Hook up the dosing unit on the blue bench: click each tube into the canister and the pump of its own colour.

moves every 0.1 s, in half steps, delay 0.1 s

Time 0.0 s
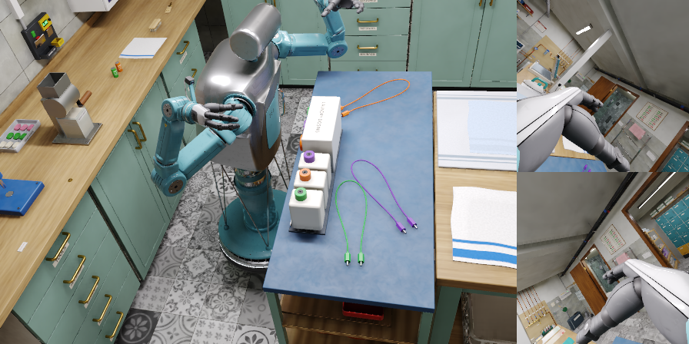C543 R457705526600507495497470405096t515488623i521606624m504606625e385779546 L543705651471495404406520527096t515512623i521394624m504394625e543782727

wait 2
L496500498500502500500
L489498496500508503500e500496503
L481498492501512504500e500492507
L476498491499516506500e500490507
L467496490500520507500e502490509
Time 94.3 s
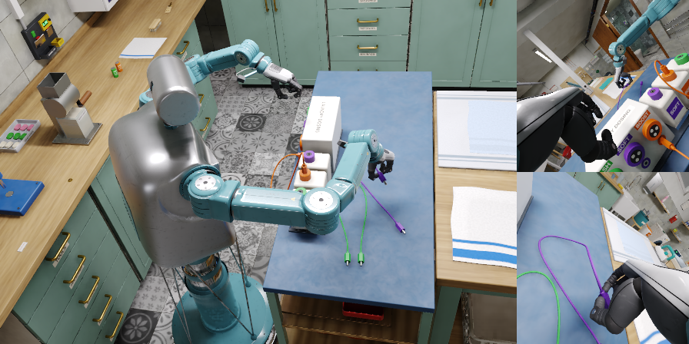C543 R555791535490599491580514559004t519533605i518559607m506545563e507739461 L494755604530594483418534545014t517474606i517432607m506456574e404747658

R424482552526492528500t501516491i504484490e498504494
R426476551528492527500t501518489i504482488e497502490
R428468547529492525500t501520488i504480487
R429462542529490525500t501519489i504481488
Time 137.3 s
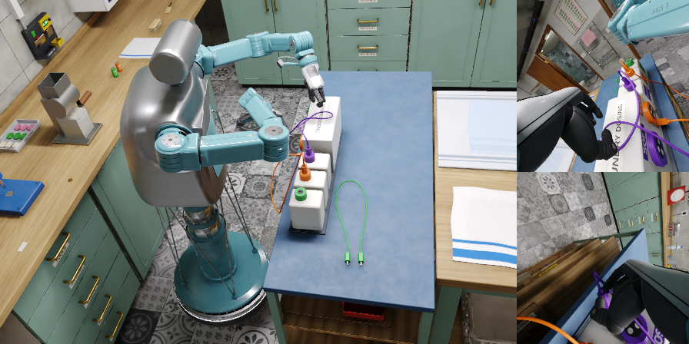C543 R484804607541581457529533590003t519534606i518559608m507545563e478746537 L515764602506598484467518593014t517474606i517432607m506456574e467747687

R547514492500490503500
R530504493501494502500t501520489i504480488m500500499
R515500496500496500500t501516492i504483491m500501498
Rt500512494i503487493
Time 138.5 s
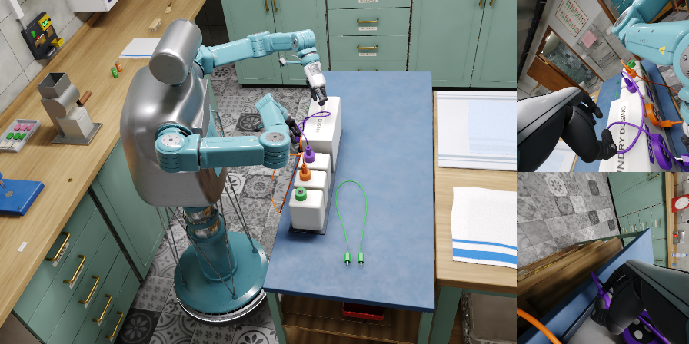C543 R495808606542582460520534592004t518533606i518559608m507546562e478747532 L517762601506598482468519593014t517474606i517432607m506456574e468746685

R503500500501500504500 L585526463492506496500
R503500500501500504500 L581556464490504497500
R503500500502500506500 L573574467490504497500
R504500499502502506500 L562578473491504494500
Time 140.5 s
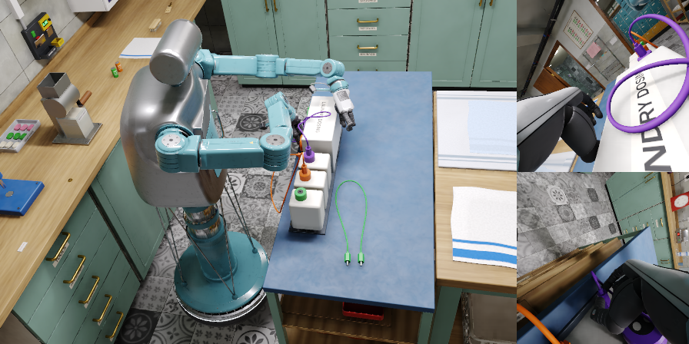C543 R499808606535586462517534593003t519534606i518559608m507545562e478748530 L538786590509594467476534591014t517474606i517432607m506456574e472760667

R528498487498496501500 L498504501
R528498484498496501500 L496506501t501500500
R531496484500498500500 L494508502
R530496483500498500500 Lt503502501
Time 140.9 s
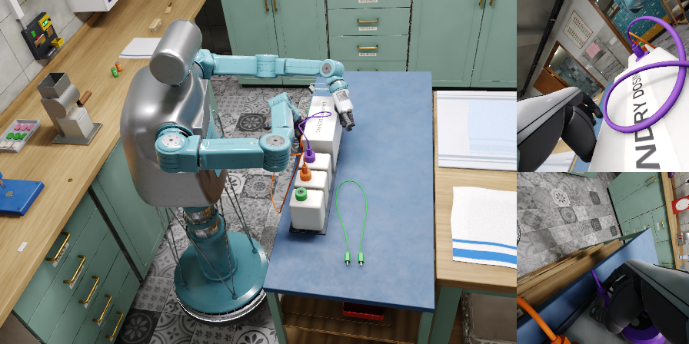C543 R501808605535586464513534593003t520535606i519559608m507545562e478748529 L538786591508594467476534591012t515472606i517432607m506456574e472760667

R528498484 L491508502t504503501
R525500483 Lt506505501
hold
R518502487 Lt507506501
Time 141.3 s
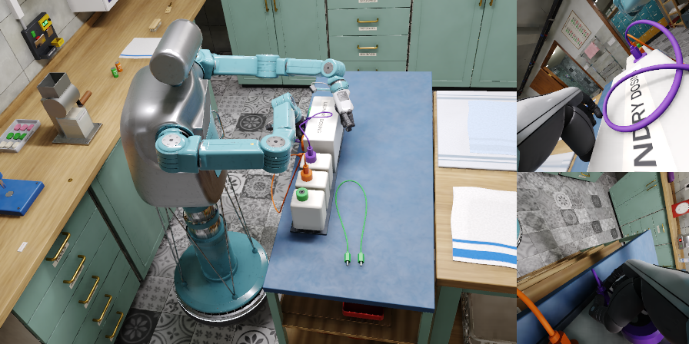C543 R503808604535587465511534594002t522536605i519560609m507545562e478748528 L538786590506594468478533592011t514470606i517432607m506456574e473759666

hold
Lt508505501
Lt508505501
hold
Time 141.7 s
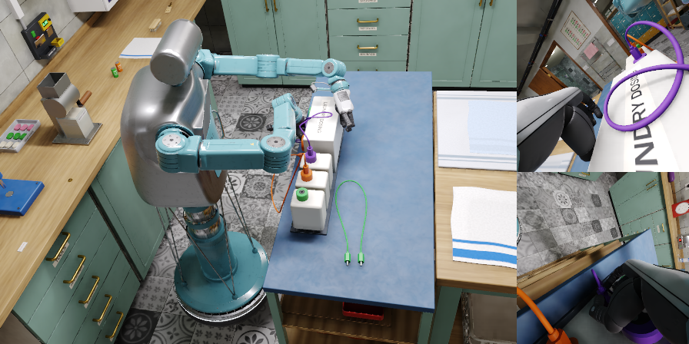C543 R504808604536587465511534594002t522536605i519560609m507545561e478748528 L538786590506595468478533592013t515472606i517432607m506456574e473759666

R510500490 L496506501t508505500
R505500494 L500506500
R500500497 L504504499t507504500
R497500500 L510502497
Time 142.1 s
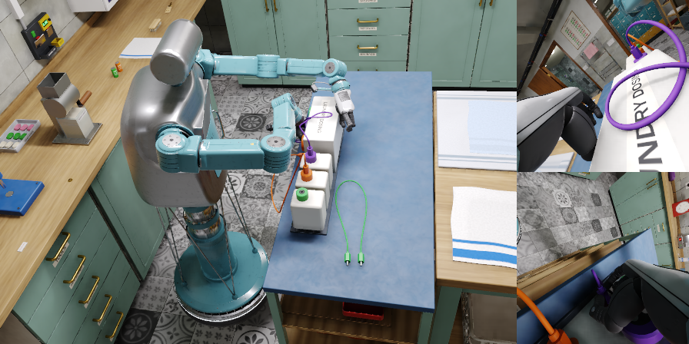C543 R503808604536586464511534593002t521535605i518560609m507545562e478748528 L539786590506595468478532592016t519475606i517432607m506456574e473759665

R497500502 L518500497
R495500504i506475481 L519496496t501500500
L515496496t497498500
Lt495497500
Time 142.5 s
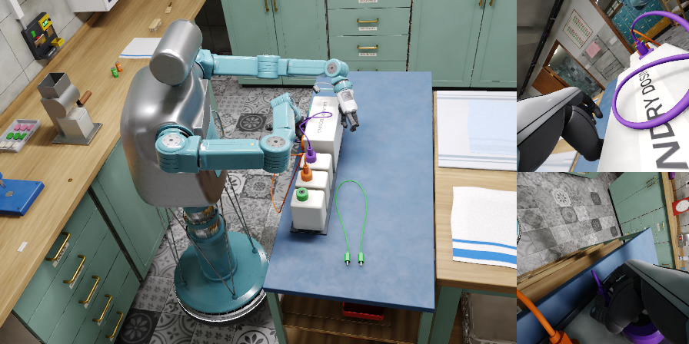C543 R503808604535586464512534593002t520535605i518560609m507545562e478748529 L542786589508594467477534591018t523477607i517432607m506456574e474758663

Lt495497500
hold
Ri506475481m500500501 L500498500
R498500501t500517490i504481487m500499503 L504492499t499499500
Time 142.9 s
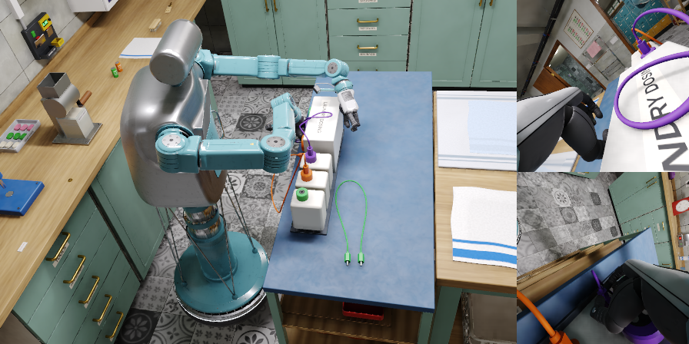C543 R503808604535586464512534593002t520535605i518560609m507545562e478748528 L542786589508594467476534591015t518474607i517432607m506456574e474758662

R500500500t498504499i501495495m500498507 L510482497
Rt497493502i499506499m500499507 L510466497
R498498501t497491502i499508498m499500507 L508450501
R497492502t497490502i499508499m499501509 L494440519
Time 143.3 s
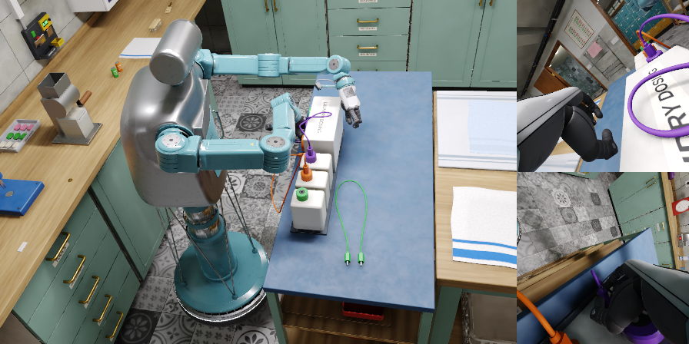C543 R503808604535586464512534593006t518532607i518563608m507543568e478748528 L544781589509594467476534591014t517473607i517432607m506456574e475756661

R496486505t499495500m499501509e502486503 L477436540
R492478509t500499499i500501500 L463442558
R486468511i500499500m500501504 L458452567
R476440498498498501500 L458460570e472492576
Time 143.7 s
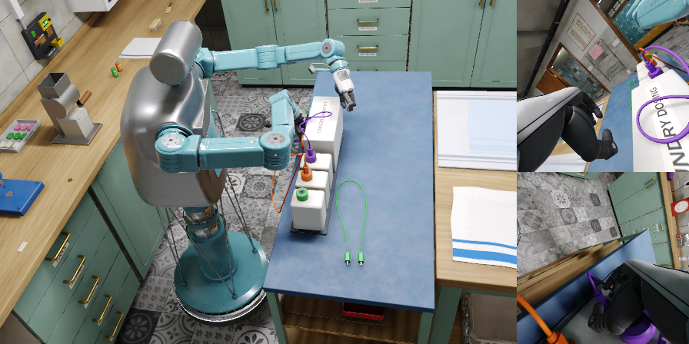C543 R501805606535586464512534593016t517526607i517569607m506544577e478746529 L539768598509594467476534591014t517473607i517432607m506456574e474752669

R465414484494496502500m500500499 L458462570
R459402473491496504500i500499500 L455464569
R459400469489494506500m500499498 L455466569
R459402463488492507500m500500498e497432482 L461472562
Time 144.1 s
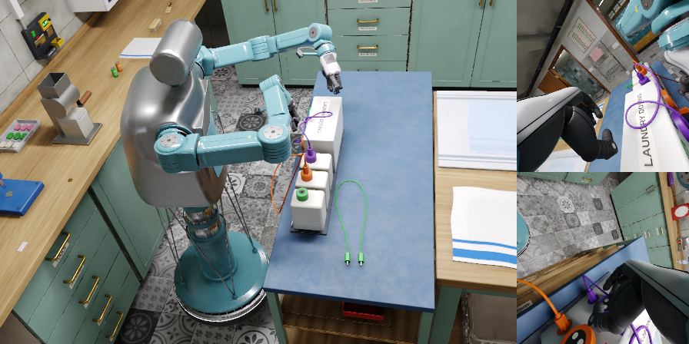C543 R494787602535586462509538592015t517526607i517568607m506544577e479737527 L530760613509594467476534591014t517473607i517432607m506456574e468750685

R462404456486492505500m500500498e494434482 L470478550
R465410447485492506500m500500498e492444473 L480484533
R469418433485494506500e491454464 L487492520
R475426421488494507500e486456445
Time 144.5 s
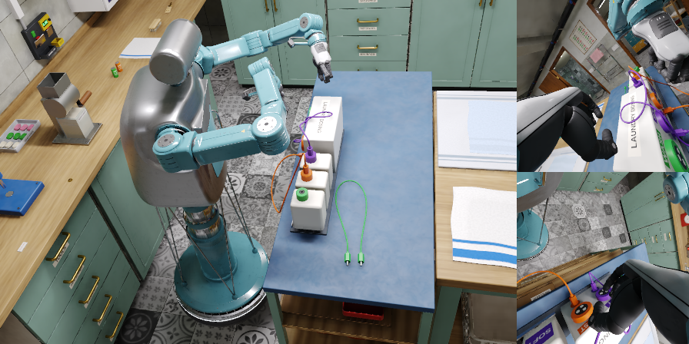C543 R486767592534583456502546589014t517526607i517567607m506544575e478724523 L524756623509594467476534591014t517473607i517432607m506456574e462749693

R481434412488494507500
R485444404485492506500
R491454399485492506500 L500500500
R496462395486494505500
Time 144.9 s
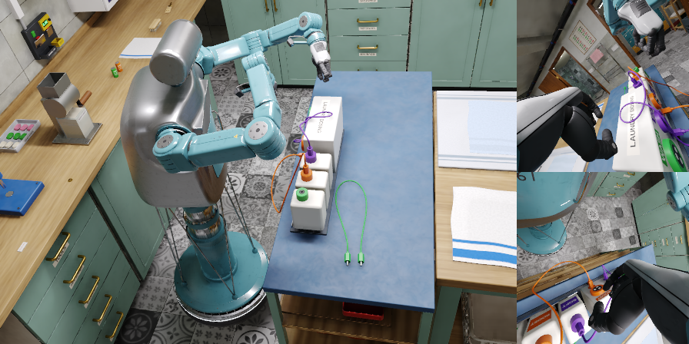C543 R482754573534580450495554584014t517526607i517567607m506544574e475716510 L523756623509594467476534591014t517473607i517432607m506456574e462749694

R498470391486494505500e459476416
R501480389486492508500e452478413
R503486388486492508500e448486419
R505496388486494505500e445496421
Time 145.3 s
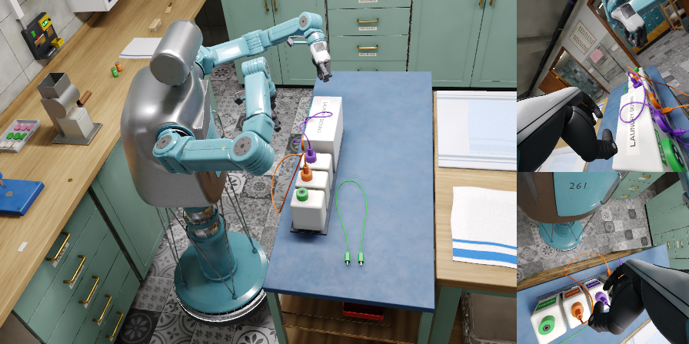C543 R482748550533577445488561578014t517526607i517567607m506544574e466713492 L523756623509594467476534591014t517473607i517432607m506456574e462749694

R507504390486494505500e447510427
R510508390486492505500e448518434
R511512389486492505500e440512437
R512518390486494505500e441518442
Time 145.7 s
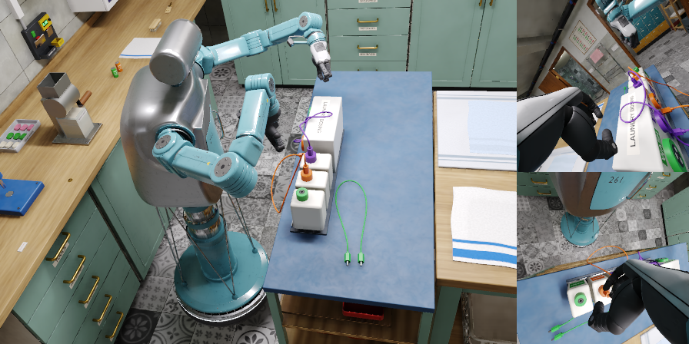C543 R483749526534573440481567572014t517526607i517567607m506544574e455714476 L524756623509594467476534591014t517473607i517432607m506456574e461749694

R512522393486494505500e443524448
R513528395486492505500
R514530396486492505500
R512528410486492505500
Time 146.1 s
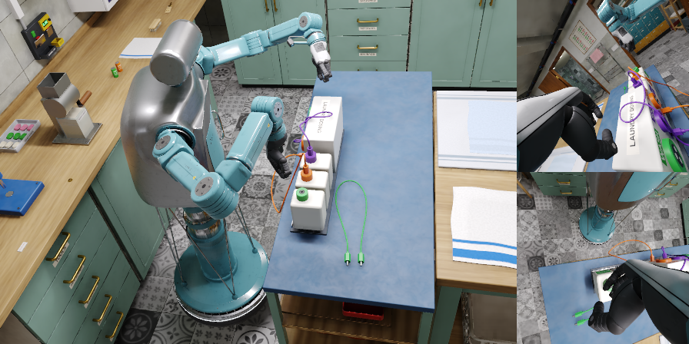C543 R486754503534569436475573564014t517526607i517567607m506544574e442719465 L524756623509594467476534591014t517473607i517432607m506456574e462750694

R510522430486494505500
R508516454491494504500
R507510472494496502500
R503504488496498501500
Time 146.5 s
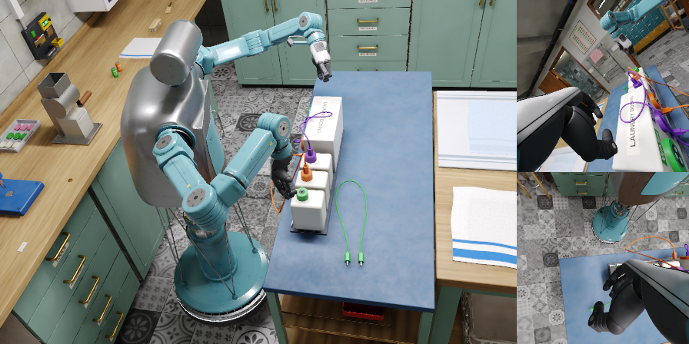C543 R488758489535565432469576557014t517526607i517567607m506544574e436724460 L524756623509594467476534591014t517473607i517432607m506456574e462749694

hold
hold
B500499501
B500493509
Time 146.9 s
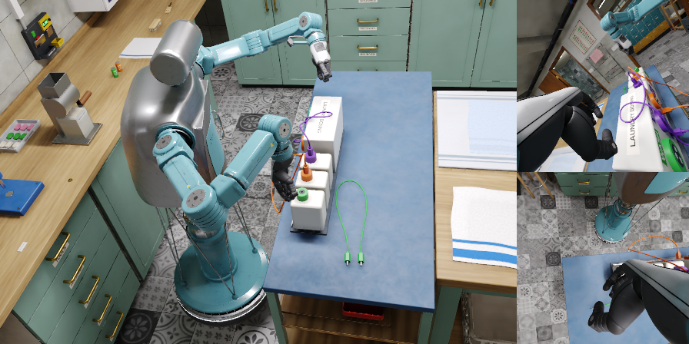C543 R488758488535564432469577556014t517526607i517567607m506544574e435725460 L524756623509594467476534591014t517473607i517432607m506456574e462749694

B501483524
B502472541
B504463554
R500502497 B505457563
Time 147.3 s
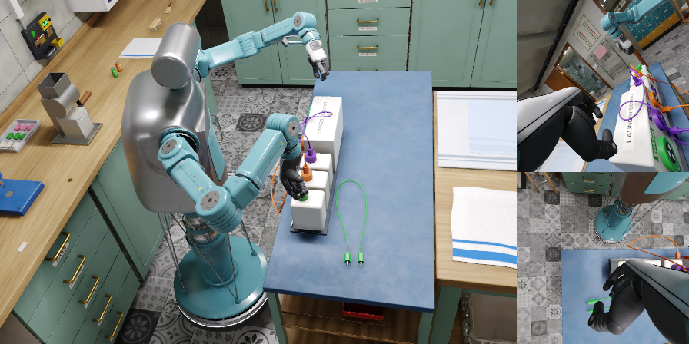C543 R497758489541564435464577553014t517526607i517567607m506544574e445725457 L520756627512594468468534588014t517473607i517432607m506456574e455749692

B505454567
B504456565
B504461558
B503468547
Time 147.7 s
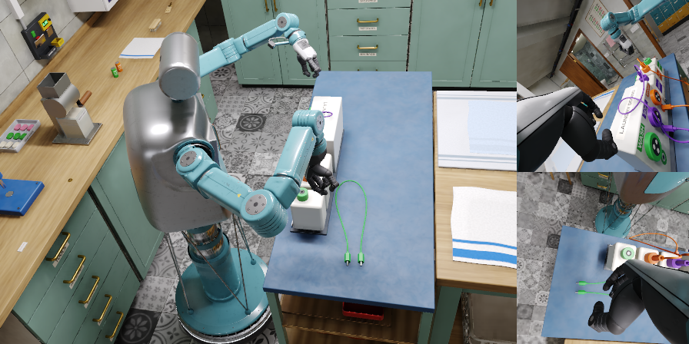C543 R518758493553564444454577545014t517526607i517567607m506544574e472725451 L513756632518594471451534580014t517473607i517432607m506456574e435749684

B502478533
B501489516
hold
hold
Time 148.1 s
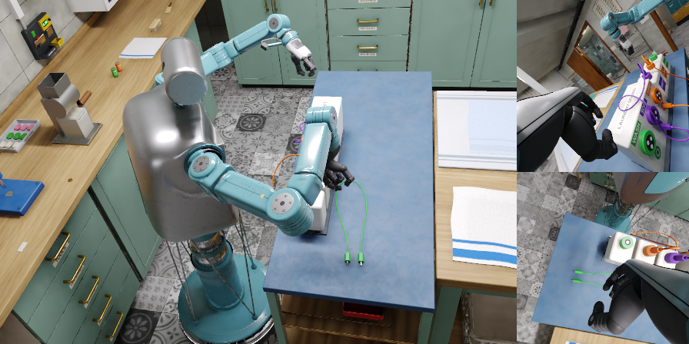C543 R526758496557564449450577541014t517526607i517567607m506544574e487725450 L510756634520594473444534576014t517473607i517432607m506456574e426750678

hold
hold
hold
hold
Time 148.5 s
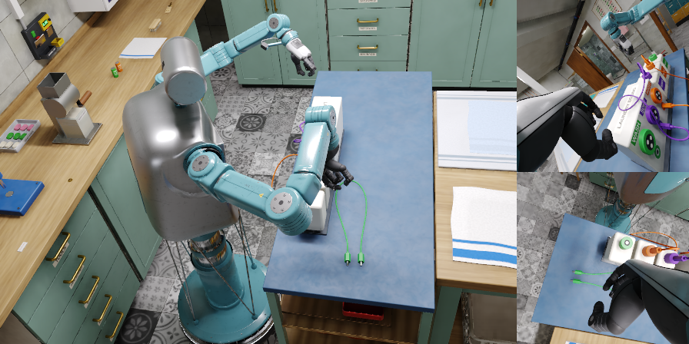C543 R526758496557564449451577541014t517526607i517567607m506544574e487725450 L510756635520594473445534576014t517473607i517432607m506456574e426749678

R504514495499496506500
R506532488498492511500
R514556479496490518500
R519576473496486521500
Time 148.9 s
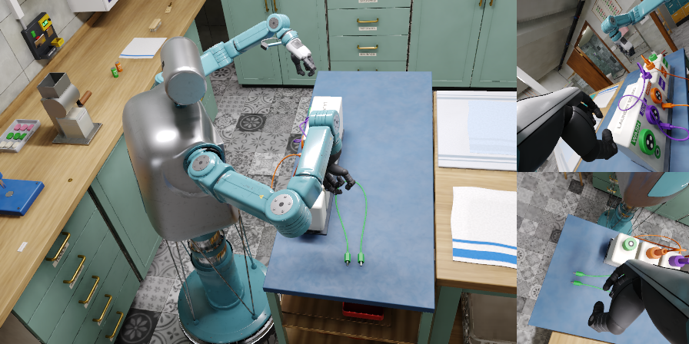C543 R527763494556567451445574538014t517526607i517567607m506544574e487726450 L510756635520594473445534576014t517473607i517432607m506456574e426749678

R520588470495484524500
R519592468495482524500
R517590470495482524500
R517590472495484524500
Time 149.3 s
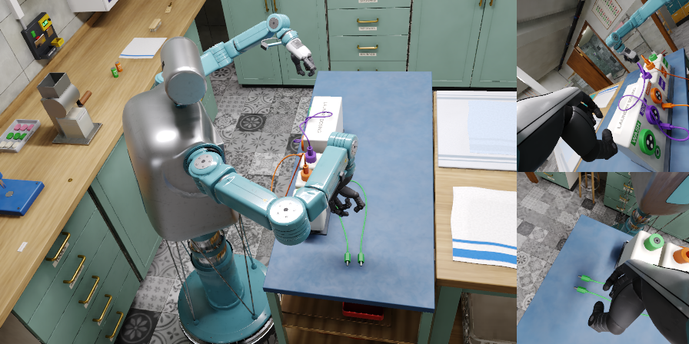C543 R530782488549574454429564528014t517526607i517567607m506544574e487731449 L510756635520594473445534576014t517473607i517432607m506456574e426749678

R516592475495484524500e515518516
R516590478495484524500
R511578484495484524500
R507564490495484524500
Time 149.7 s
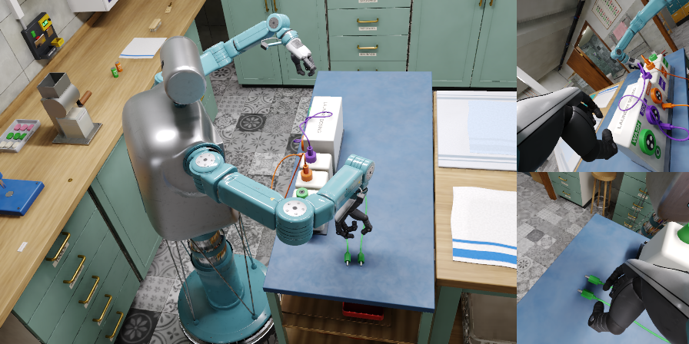C543 R533801482540581457416551517014t517526607i517567607m506544574e490736452 L510756635520594473445534576014t517473607i517432607m506456574e426749678

R505544496496486518500
R502526499497490512500
R500510500
R500502500
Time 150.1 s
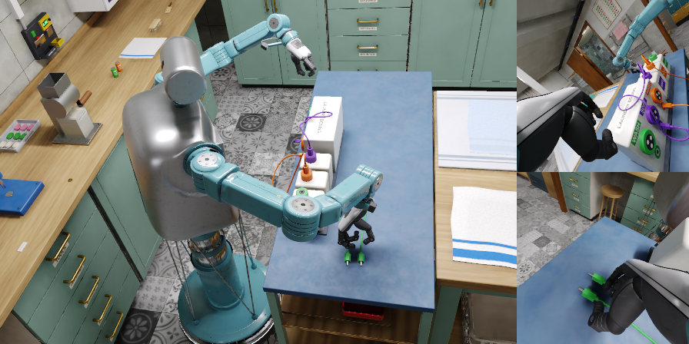C543 R534810482533584458409540508014t517526607i517567607m506544574e493740457 L510756635520594473445534576014t517473607i517432607m506456574e426749678

hold
hold
R500508490500504500500
R500516480501506502500
R499520476501508502500
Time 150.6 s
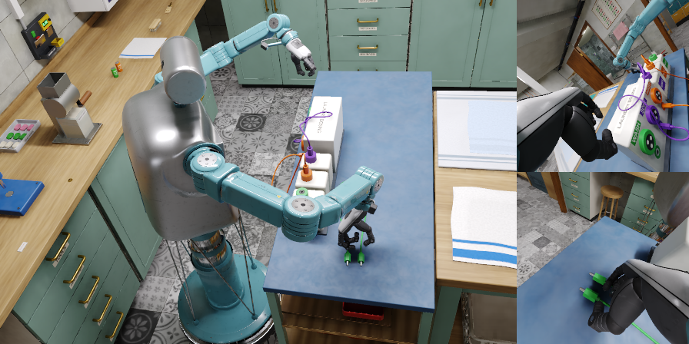C543 R534811480533584457409540510014t517526607i517567607m506544574e493740457 L510756635520594473445534576014t517473607i517432607m506456574e426749678

R500518477500508503500
R502520486
R504526492
R506526495i499504502
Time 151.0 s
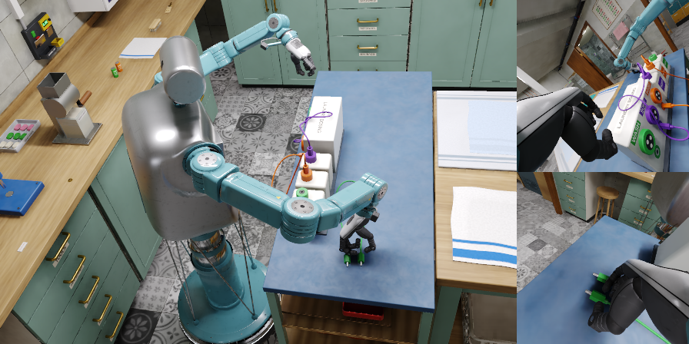C543 R534814477529585456409538514012t517526607i518563605m506543574e493741457 L509756635520594472445534576014t517473607i517432607m506456574e426749678

R506524495i498507504
R508522497500496507500i498509504
R513508498502492519500i499503501
R514506499501492524500i500501500
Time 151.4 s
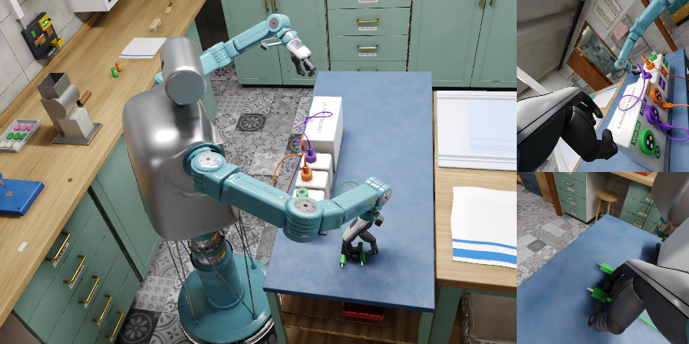C543 R536817476525587457407533513015t517526607i517568608m506543574e494743459 L510756635520594473445534576014t517473607i517432607m506456574e426749678

R514506499502492526500
R510506500502492526500i500499500
R508506501502490526500i500498500
R506506501502490526500
